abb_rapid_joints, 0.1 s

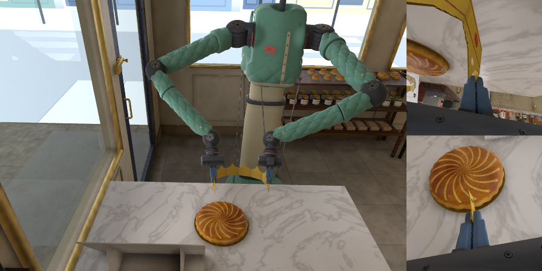R joints 68 56 -101 103 21 -39 -109, 826 -303 105, 69 14 -71, 23 -97 4, 1. L joints 80 20 -118 100 23 -67 -74, 802 -38 109, 71 -1 -70, 4 100 3, 1. Torso joints 927. Base. Camera 1921 -239 1083, -83 -9 -55, -12 99 1
T_ROB_R: MoveAbsJ [68.0,55.6,-101.3,103.3,21.0,-39.4,-109.3], vmax, fine, tool0;
T_ROB_R: g_MoveTo 0.8;
T_ROB_L: MoveAbsJ [80.1,20.0,-117.9,99.7,23.0,-67.3,-73.5], vmax, fine, tool0;
T_ROB_L: g_MoveTo 0.6;
Set_torso [927.5];
Set_base [0.0,0.0,0.0];

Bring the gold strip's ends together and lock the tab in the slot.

T_ROB_R: MoveAbsJ [69.2,56.5,-103.0,103.5,18.8,-33.1,-115.1], vmax, fine, tool0;
T_ROB_R: g_MoveTo 0.0;
T_ROB_L: MoveAbsJ [81.7,20.3,-120.1,100.9,19.4,-62.9,-78.0], vmax, fine, tool0;
T_ROB_L: g_MoveTo 0.0;
